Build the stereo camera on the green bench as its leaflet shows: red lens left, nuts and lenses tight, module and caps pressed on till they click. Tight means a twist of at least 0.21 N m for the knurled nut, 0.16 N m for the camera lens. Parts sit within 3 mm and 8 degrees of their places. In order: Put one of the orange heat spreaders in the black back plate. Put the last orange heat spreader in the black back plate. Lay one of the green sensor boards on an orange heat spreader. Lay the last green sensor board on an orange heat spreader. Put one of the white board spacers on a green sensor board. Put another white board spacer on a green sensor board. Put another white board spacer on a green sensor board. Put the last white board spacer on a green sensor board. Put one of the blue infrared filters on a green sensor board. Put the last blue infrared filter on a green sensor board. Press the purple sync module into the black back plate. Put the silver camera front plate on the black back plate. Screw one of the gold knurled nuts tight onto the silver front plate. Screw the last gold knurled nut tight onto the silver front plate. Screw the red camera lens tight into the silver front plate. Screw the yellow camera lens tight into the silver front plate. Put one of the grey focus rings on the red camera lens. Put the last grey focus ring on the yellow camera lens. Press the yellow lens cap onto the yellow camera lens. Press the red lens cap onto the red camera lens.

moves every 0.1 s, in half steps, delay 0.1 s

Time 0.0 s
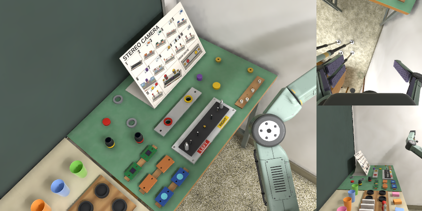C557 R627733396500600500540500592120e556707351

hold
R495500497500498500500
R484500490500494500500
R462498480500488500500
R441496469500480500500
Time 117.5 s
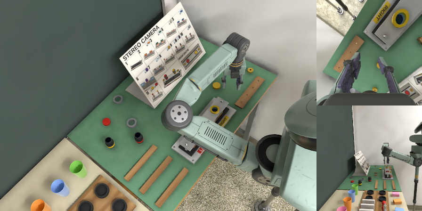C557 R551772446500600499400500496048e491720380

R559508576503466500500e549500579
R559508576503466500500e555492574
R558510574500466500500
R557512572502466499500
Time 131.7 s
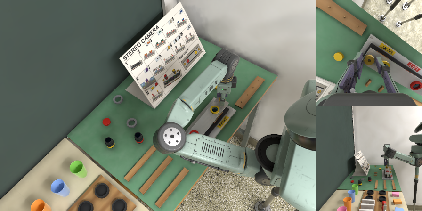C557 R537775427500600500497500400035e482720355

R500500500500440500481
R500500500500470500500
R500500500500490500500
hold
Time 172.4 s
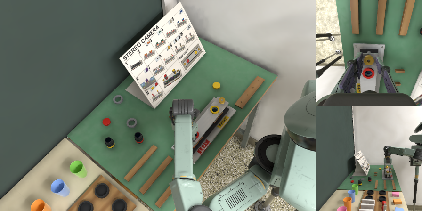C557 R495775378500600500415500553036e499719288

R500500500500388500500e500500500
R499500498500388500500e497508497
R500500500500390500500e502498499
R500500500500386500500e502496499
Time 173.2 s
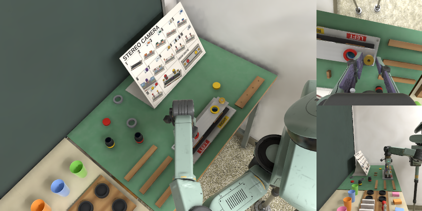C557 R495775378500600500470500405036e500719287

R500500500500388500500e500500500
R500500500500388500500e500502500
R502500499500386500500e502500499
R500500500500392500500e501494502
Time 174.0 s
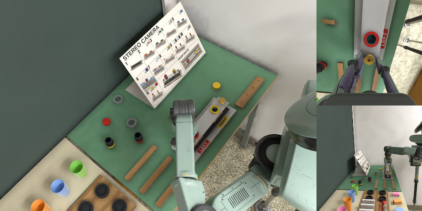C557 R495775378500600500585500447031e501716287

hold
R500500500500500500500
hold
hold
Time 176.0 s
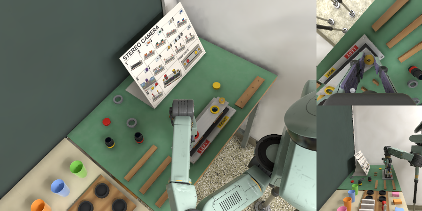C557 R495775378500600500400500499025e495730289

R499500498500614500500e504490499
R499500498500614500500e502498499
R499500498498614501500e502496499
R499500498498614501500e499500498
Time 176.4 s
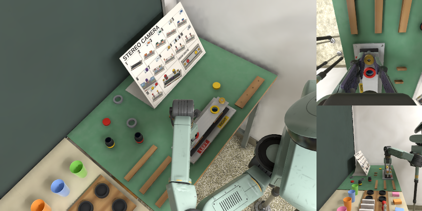C557 R495775378501600500442500582025e495730289

R499500498498612501500e499500498
R499500498500614500500e502498499
R499500498500612500500e498504501
R499500498501610502500e502500499
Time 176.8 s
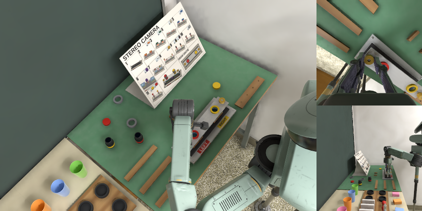C557 R496775378501600500514500599025e495730289

R499500498501612502500e500504497
R499500498501608502500e503498497
R497500500500588500500
R497500500500562500500e496510501
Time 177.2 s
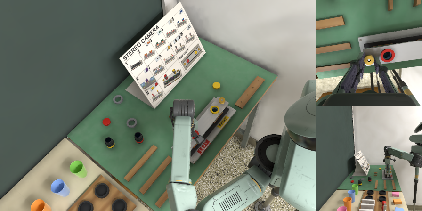C557 R496775378500600500581500558025e494730289

R497500500500532500500
hold
hold
R498500501501498502515
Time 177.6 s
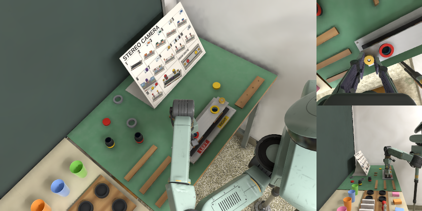C557 R496775378500600500592500540025e494732289

R498500501501498502510
hold
hold
R502500499500492500500
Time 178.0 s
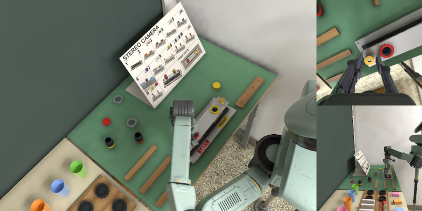C557 R495775378500600500591500541035e494732289

R502500499500452500500
R500500500500410500500
R498498501500392500500
R498498501500388500500
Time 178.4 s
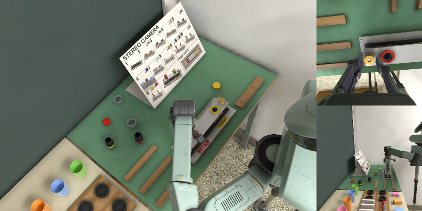C557 R495776378500600500564500576035e496727288

R500500500500386500500e516468497
R500500500502386499500e509486498
R500500500502386499500e505496496
R500500500500388500500e497508500
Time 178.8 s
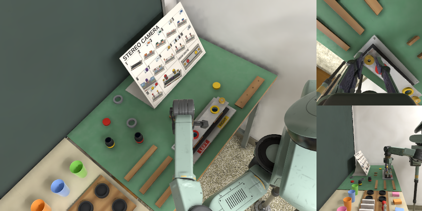C557 R495775378500600500483500599035e499719288

R500500500500390500500e500500500
R497500500500388500500e502496499
R499500498500388500500e497506500
R500500500500386500500e497506500
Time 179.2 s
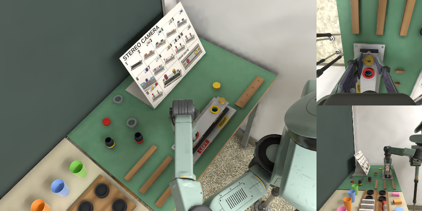C557 R495775378500600500415500552035e500719288

R500500500500388500500e500500500
R500500500500388500500e502500499
R500500500500386500500e502498499
R500500500500386500500e500502500
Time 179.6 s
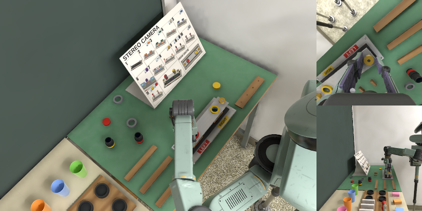C557 R495776378500600500404500471035e499720288

R502500499500388500500e502500499
R502500499500388500500e504494499
R500500500500386500500e498502501
R500500500500386500500e500498500
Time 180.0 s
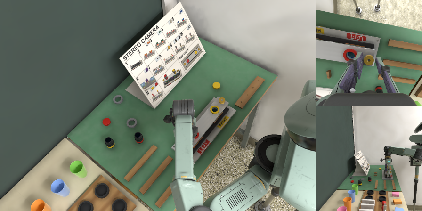C557 R495775377500600500459500409035e500719287

R500500500500386500500e503494500
R502500499500386500500e498504501
R500500500500388500500e496510501
R500500500500394500500e498500501
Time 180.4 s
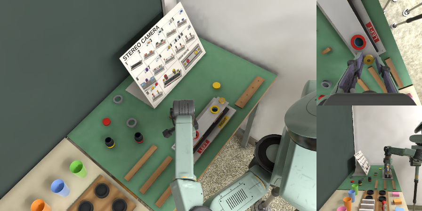C557 R495775377500600500542500409035e500720287

R500500500500412500500
R500500500500440500481
R500500500500468500500
hold
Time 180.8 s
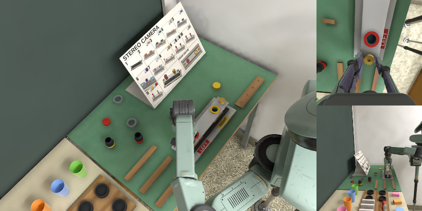C557 R495775377500600500585500447034e501717287

hold
hold
R500500500500500500500
hold
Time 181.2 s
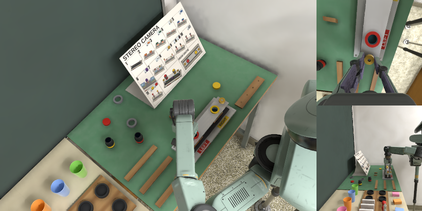C557 R495775378500600500586500448026e502716287

hold
R500500500500508500500e494512500
R500500500500548500500e483534502
R500500500500590500500
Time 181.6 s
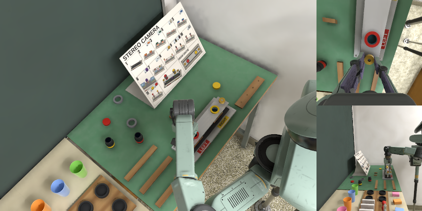C557 R495775378500600500582500442025e501717287

R500500500500606500500
R500500500500612500500
R502500499500612500500e484536503
R500500497500614500500e491522505
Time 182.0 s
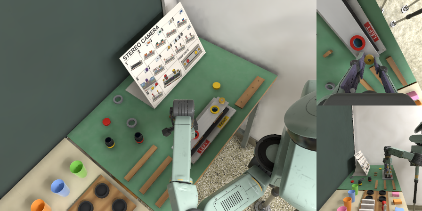C557 R495775378500600500514500401025e496728288

R500500497499610498500e498502501
R500500497500614500500e502500499
R500500497500612500500e502500499
R500500497498614501500e504490499
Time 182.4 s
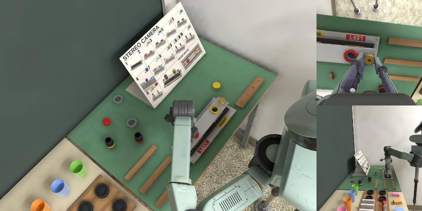C557 R495776378500600501435500424025e495730288

R499500498498614501500e501494502
R499500498497612500500e500494500
R499500498498612501500e500496503
R499500498498612501500e498500501
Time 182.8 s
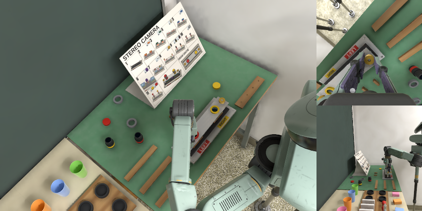C557 R495776378500600500400500500025e495730289

R497500497498610501500e502496499
R497500497500612500500e500502500
R499500498498612501500e502496499
R499500498498612501500e500498500
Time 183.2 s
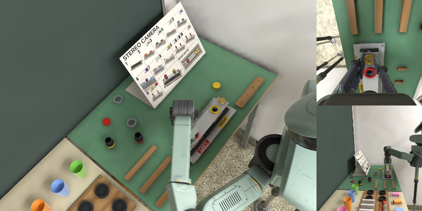C557 R495776378500600500434500576025e494730289

R497500500500610500500e500500500
R497500500500610500500e502496499
R497500500501614502500e500502500
R497500500501612502500e503496497
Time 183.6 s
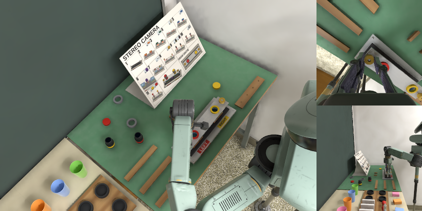C557 R496776378500600500513500599025e494730289

R497500500501612502500e500502500
R497500500500606500500e502498499
R498500501500586500500
R498500501501560502500e496512501
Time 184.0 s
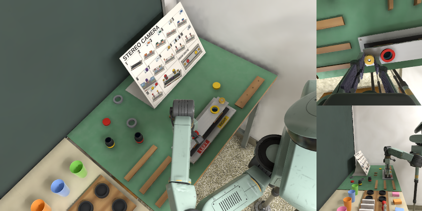C557 R495776378500600500581500558025e494730289

R498500501501532502500
hold
hold
R500500500500500500514
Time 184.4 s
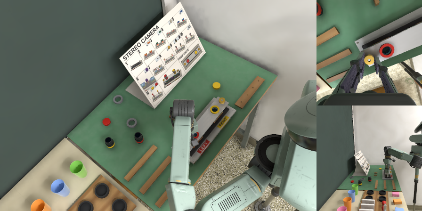C557 R495776378500600500591500540025e494732289

R500500500500500500510
hold
hold
R500500500500490500500
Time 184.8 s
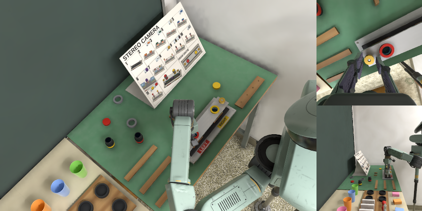C557 R495776378500600500592500540036e493732289

R498500501500452500500
R498500501500410500500
R500500500500390500500
R500498500501386502500e530442492
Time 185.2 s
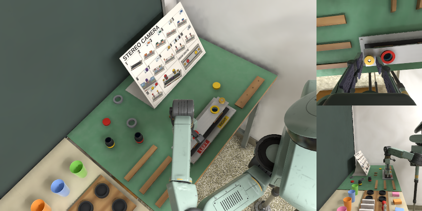C557 R495776378500600500564500577036e495728289

R500498500500388500500e520462496
R500500500500390500500e507486499
R498500501500388500500e500498500
R500500500500386500500e496510498
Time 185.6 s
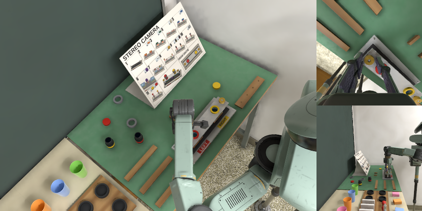C557 R495776378500600499484501599036e499719288

R500500500501390502500e502502496
R499500498501388502500e503498497
R499500498500386500500e497506500
R500500500502390499500e503498497
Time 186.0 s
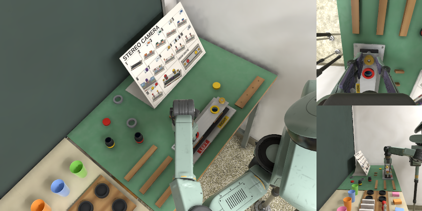C557 R495776378500600500415500552036e500720288

R500500500500388500500e502498499
R502500499500386500500e499504498
R500500500500388500500e502498499
R499500498500386500500e501498502
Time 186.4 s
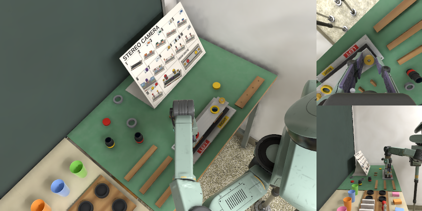C557 R495776378500600500404500470036e499720287

R500500500500388500500e497504500
R500500500500388500500e500498500
R500500500500386500500e502498499
R500500500500390500500e502500499
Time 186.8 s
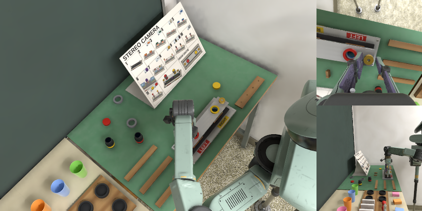C557 R495776377500600500460500408036e500720287

R500500500500388500500e500500500
R500500500500388500500e496508501
R503500500500386500500e500498500
R503500500500392500500e500498500
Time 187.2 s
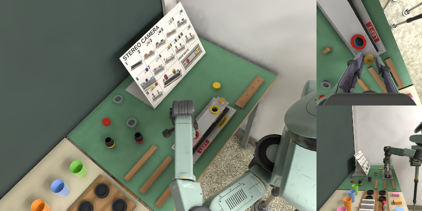C557 R495776378500600500543500410036e499720287

R500500500500414500500
R500500500500440500481e510484499
R500500500500470500500
hold
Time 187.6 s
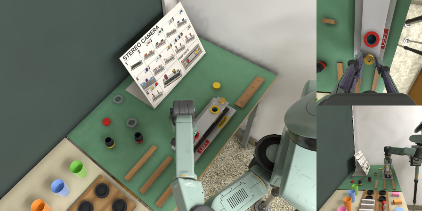C557 R495776377500600500585500448031e501718287

hold
R500500500500500500500
hold
hold
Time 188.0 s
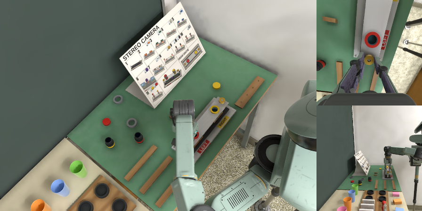C557 R495776378500600500586500449026e501717287

hold
R499500498500508500500
R499500498500548500500
R499500498500590500500
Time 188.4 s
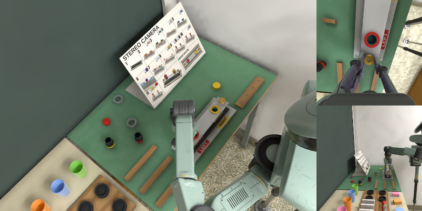C557 R495776378500600500577500436025e500720287

R499500498500608500500
R499500498500612500500
R499500498500612500500e485530505
R499500498500614500500e494512502
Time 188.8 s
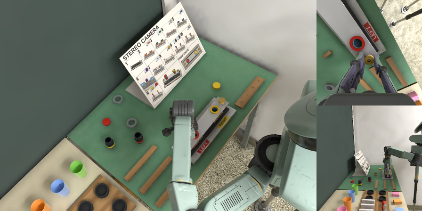C557 R495776378500600500515500401025e496728288

R499500498500614500500e498504501
R499500498500614500500e502498499
R499500498500614500500e498504501
R499500498500610500500e500498500
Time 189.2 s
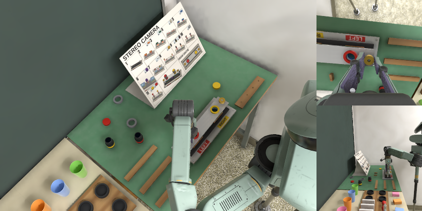C557 R495776378500600500435500424025e495730288

R500500500500612500500e498500501
R500500500501614502500e501498502
R500500500500614500500e502498499
R500500500500612500500e498502501
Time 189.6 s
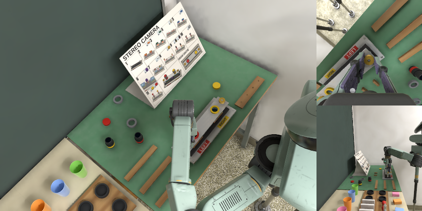C557 R495776378500600500400500499025e495730289

R500500500500614500500e500498500
R500500500500612500500e497504503
R500500500500614500500e502498499
R500500500500614500500e500500497
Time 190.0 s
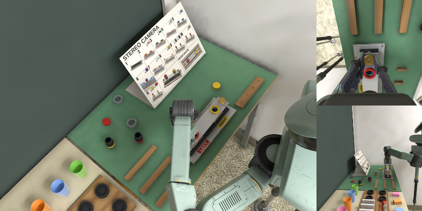C557 R495776378500600500434500575025e494731289

R500500500500612500500e499502498
R502500499500614500500e502498499
R500500497500612500500e500504497
R500500497500612500500e502500496
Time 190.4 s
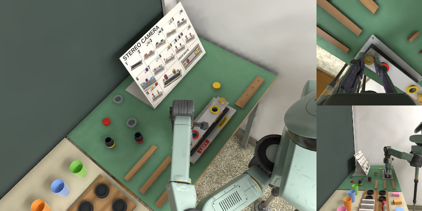C557 R495776378500600500513500599025e494730289

R500500497500612500500e499504498
R500500497500606500500e503498497
R499500498500588500500
R499500498500560500500e496512501
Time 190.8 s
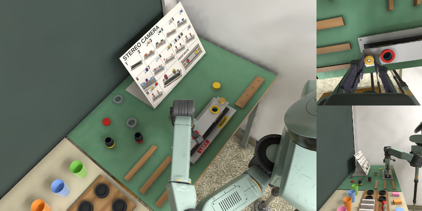C557 R495776378500600500581500558025e494730289

R499500498500532500500
hold
hold
R499500498500500500515
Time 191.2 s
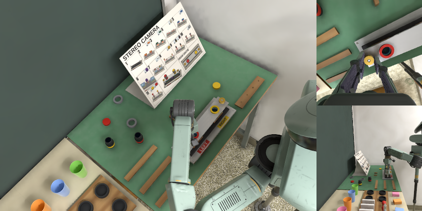C557 R495776378500600500591500540025e494732289

R499500498500500500510
R499500498500498500500
hold
R500500500500492500500
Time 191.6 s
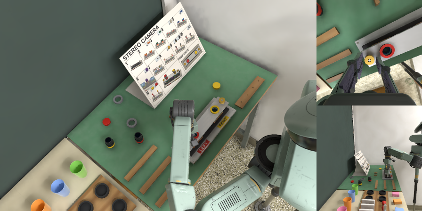C557 R495776378500600500591500541036e494732289

R500500500500452500500
R500500500500410500500
R500500500500390500500
R500500500500388500500e529440494
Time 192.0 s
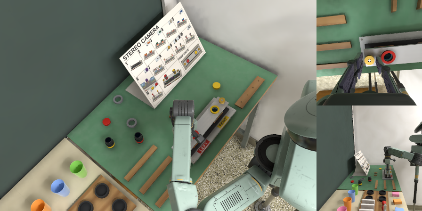C557 R495776378500600500565500576036e496728288

R500500500500386500500e520462496
R500498500501388502500e507490496
R498498501503388500500e502502499
R498500501502386499500e500502500
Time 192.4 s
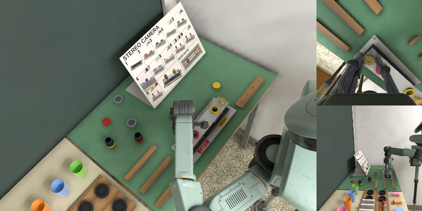C557 R495776378500600500484500599036e499720288

R500500500500388500500e500498500
R500500500500388500500e498502501
R500500500500388500500e494510500
R499500498500390500500e502498499
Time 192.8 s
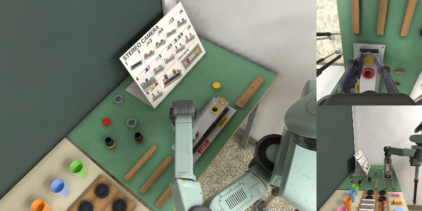C557 R495776378500600500414500552036e499720288

R499500498500390500500e502498499
R500500500500390500500e497506500
R500500500500390500500e503496500
R500500500500388500500e502498499
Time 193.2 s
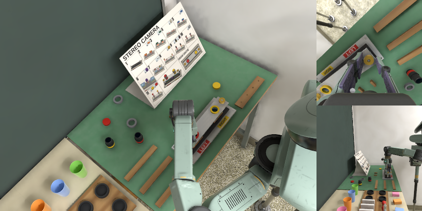C557 R495776378500600500405500470036e499721287

R502500499500388500500e499504498
R500500500500386500500e500500500
R500500500500386500500e500500500
R500500500500388500500e500500500
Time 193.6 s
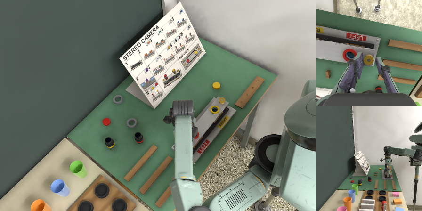C557 R495776378500600500459500409036e499720287

R500500500500386500500e500500500
R500500500500384500500e500500500
R502500499500386500500e503496500
R502500499500394500500e498504501
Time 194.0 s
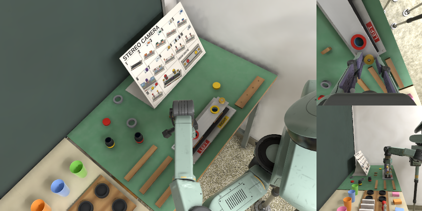C557 R495776377500600500553500415036e500720287

R501500502500416500500
R501500502500442500481e508482501
R500500500500470500500
R500500500500490500500
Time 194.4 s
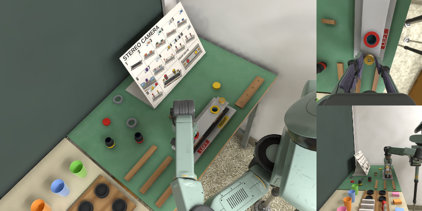C557 R495776378500600500585500447031e500718287

hold
hold
hold
hold
